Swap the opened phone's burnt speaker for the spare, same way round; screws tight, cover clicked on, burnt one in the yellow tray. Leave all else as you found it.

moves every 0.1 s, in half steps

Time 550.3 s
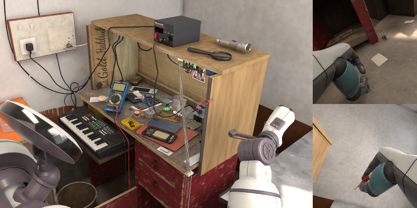C528 R615641482549552570552418524000t521543653i524570655m509556579e553711354 L470885489518598500424514436000t524455633i527428635m509445593e337790451

Le489492574
Le491490575
Le494490575
L501500502e499490572
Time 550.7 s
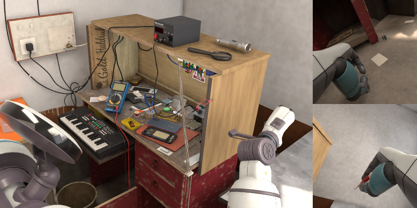C528 R615641482549552570552418524000t521543653i524570655m509556579e553711354 L470885489518598500424514436000t524455633i527428635m509445593e335789466

L514492510514506496500e506496539
L533482521530514490500
L544478524537518488500
Rt502509497 L545476528540518488500
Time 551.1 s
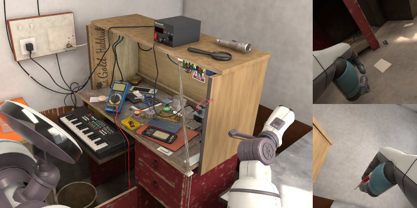C528 R615641482549552570552418524000t521543653i524570655m509556579e553711354 L476882493524596515421528446000t524455633i527428635m509445593e337789468

L543478529542516487500e524514456
L543480529542516487500e528512465
L543484529542518487500e531508499
L544486531542518487500e535504535
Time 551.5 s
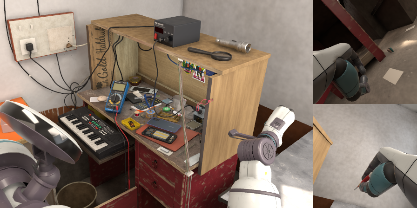C528 R615641482549552570552418524000t522543653i524570655m509556579e553711354 L484878500534587535419546463000t524455633i527428635m509445593e343791463

L545490533542518487500e541500567
L548496533543518486500
L547498536545520488500
L549500535543520486500
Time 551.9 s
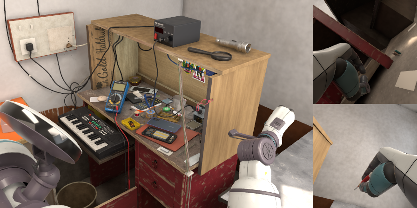C528 R615641482549552570552418524000t522543653i524570655m509556579e553711354 L495875508549567556421562494000t524455633i527428635m509445593e353791478

L547500536543520486500
L544502535542518487500
L531500525528512491500
hold
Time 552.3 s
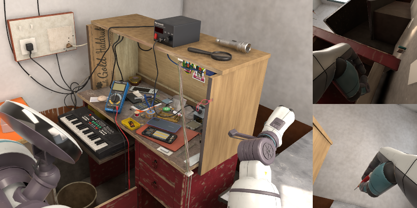C528 R615641482549552570552418524000t522543653i524570655m509556579e553711354 L504874515561545565428567521000t524455633i527428635m509445593e368789488

hold
hold
L488502489483488504500
L476506478468474506500
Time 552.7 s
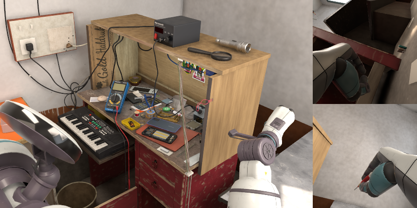C528 R615641482549552570552418524000t522543653i524570655m509556579e553711354 L504875515559548565427566517000t524455633i527428635m509445593e367789487

L469506467459468507500
L470504472458468506500
L468506473457466507500
L470508472457466507500
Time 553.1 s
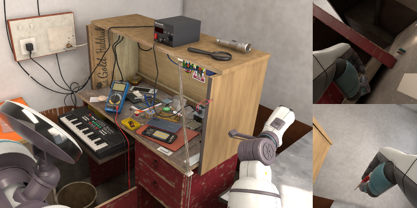C528 R615641482549552570552418524000t522543653i524570655m509556579e553711354 L497877509542569559424562481000t524455633i527428635m509445593e358793470

L471508474458466506500e482508409
L470508476458466506500e488504445
L470514476459466507500e491500479
L470520476459466507500e495500503
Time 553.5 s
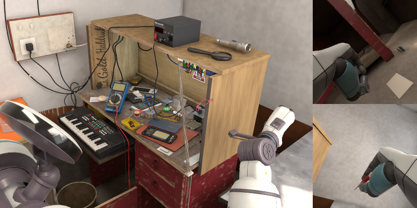C528 R615641482549552570552418524000t522543653i524570655m509556579e553711354 L490880503527586543430548447000t524455633i527428635m509445593e354794458

L468524476459468507500e496498517
L468526476458468508500e499498510
L469526477458466508500e503500501
L470528479458466508500e505500511
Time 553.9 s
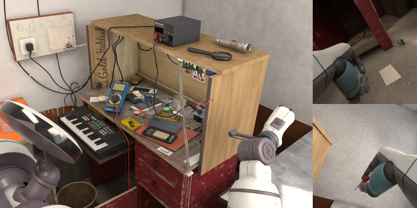C528 R615641482549552570552418524000t522543653i524570655m509556579e553711354 L483885497515597521444525421000t524455633i527428635m509445593e354794460

L469530482458468508500e505500511
L470528484459470507500e505498516
L480524487473480506500e506498520
L491518497e506498524
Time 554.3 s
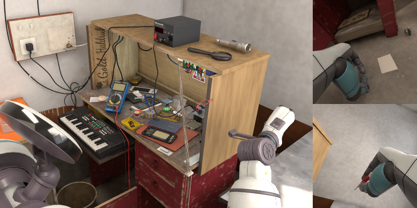C528 R615641482549552570552418524000t522543653i524570655m509556579e553711354 L477891492509600497460501408000t524455633i527428635m509445593e355793463

L497518499e507500515
L500518500e508502505
Le506502501
hold
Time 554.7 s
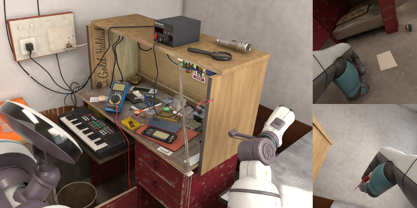C528 R615641482549552570552418524000t522543653i524570655m509556579e553711354 L476895492508600497461500408000t524455633i527428635m509445593e356794464

L500500500
hold
hold
L498502501
L498506501
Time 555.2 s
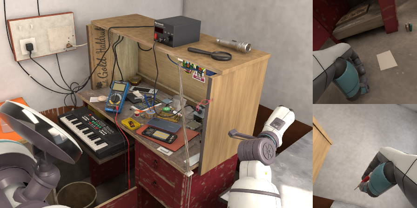C528 R615641482549552570552418524000t522543653i524570655m509556579e553711354 L476895492508600497461500408000t524455633i527428635m509445593e356794465

L498508501
L498506501
L498504501
L498504501
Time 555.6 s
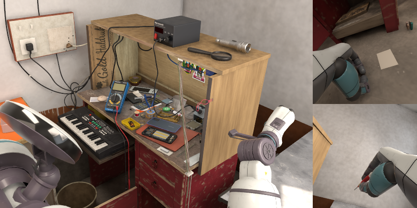C528 R615641482549552570552418524000t522543653i524570655m509556579e553711354 L476896493508600497461500408000t524455633i527428635m509445593e356794464

L500504500
hold
L500502500
L500504500
